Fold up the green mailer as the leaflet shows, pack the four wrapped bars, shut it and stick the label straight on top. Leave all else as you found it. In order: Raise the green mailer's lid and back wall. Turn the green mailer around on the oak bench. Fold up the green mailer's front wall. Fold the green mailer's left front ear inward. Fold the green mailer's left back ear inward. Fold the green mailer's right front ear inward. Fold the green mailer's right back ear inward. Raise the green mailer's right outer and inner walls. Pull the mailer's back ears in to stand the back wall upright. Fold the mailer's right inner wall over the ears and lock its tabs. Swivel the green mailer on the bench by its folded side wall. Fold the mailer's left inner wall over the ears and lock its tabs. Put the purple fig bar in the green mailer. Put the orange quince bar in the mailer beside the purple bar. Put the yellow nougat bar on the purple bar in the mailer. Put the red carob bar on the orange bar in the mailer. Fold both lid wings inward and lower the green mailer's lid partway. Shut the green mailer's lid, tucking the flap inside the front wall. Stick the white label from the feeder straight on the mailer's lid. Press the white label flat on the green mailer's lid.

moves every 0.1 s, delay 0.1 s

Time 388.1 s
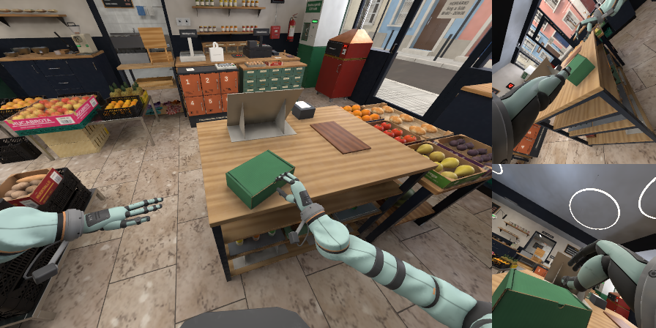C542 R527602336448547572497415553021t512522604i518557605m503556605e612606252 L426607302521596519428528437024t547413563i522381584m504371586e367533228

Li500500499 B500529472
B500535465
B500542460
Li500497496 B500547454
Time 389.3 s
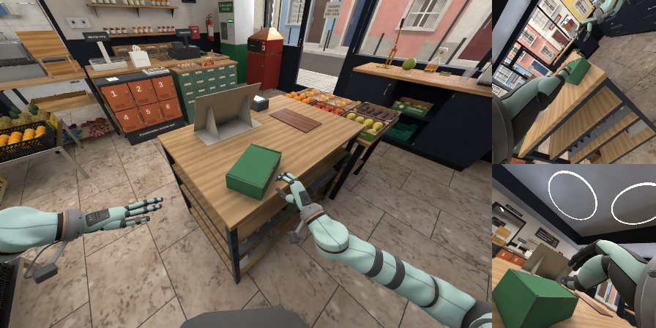C542 R527602336449547572497415553021t512522604i518557605m503556605e613606253 L427607302521596519428528437024t547413563i522382585m504371586e368533229

B503571432
B502570432
B502568434
B502565436
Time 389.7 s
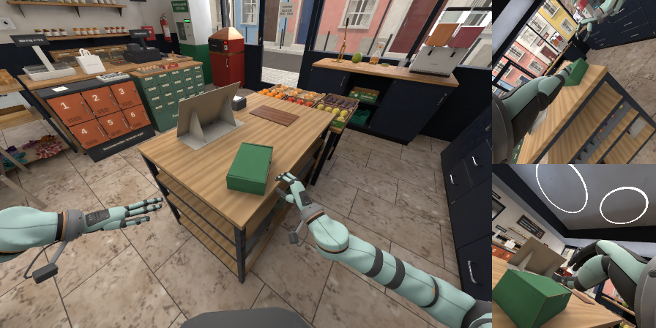C542 R527602336449547572497415553021t512522604i518557605m503556605e613606253 L427608302521596519428528437024t547413563i522382584m504371586e368533229

B502562439
B501559443
B501555447
B501550452
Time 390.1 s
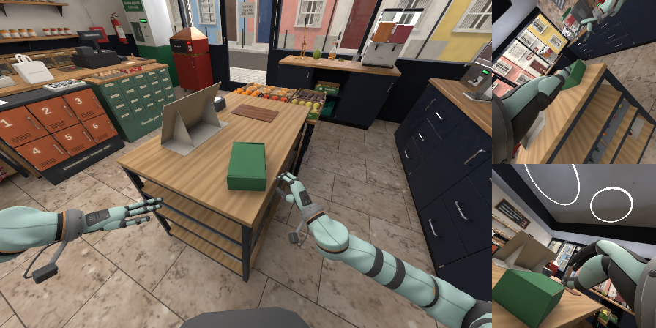C542 R527602336449547572497415553021t512522604i518557605m503556605e613606253 L427608302521596519428528437024t547413563i522382584m504371586e369533229

B500544457
B500538463
B500532469
B500526475
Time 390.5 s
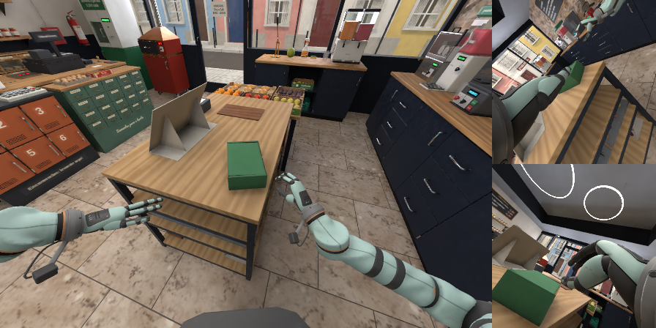C542 R528602336449547572497415553021t512522604i518557605m503556605e614606252 L427608302521596519428528437024t547413563i522382584m504371586e369533229

B500519482
B500511489
B500505495
B500503498
